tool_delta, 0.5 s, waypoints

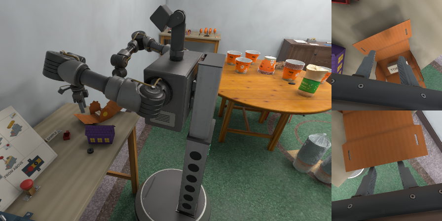R -286 671 1129, -6 100 -7, -74 1 67, 44. L -458 609 944, 5 100 3, -20 -2 98, 46. Base. Camera 712, 2 54 84, 100 -4 0

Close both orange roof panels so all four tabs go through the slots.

R500500500 L541468501498498442500
